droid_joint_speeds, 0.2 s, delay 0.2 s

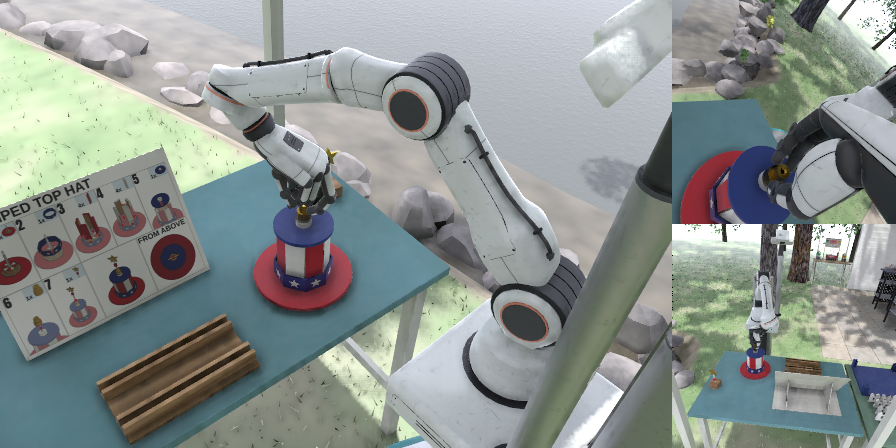R joints -13 37 78 -57 124 116, 583 44 1021, 0 0 -100, -81 -59 0, 22, tips 21 45 176, 34 89 178, 8 89 177, -14 59 80, -31 60 73. Torso joints 573. Base. Camera -168 661 1857, 53 -51 -68, -66 -75 4

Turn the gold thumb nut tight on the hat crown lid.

[-0.19, -0.69, 1.02, -0.13, -1.53, -0.59, 0.83, -0.001, 0.032, -0.001, 0.001, -0.027, 0.004, -0.001, -0.022, 0.000, 0.001, -0.001, 0.031, 0.003, -0.012, 0.036, 0.000, 0.000, 0.000, 0.00]
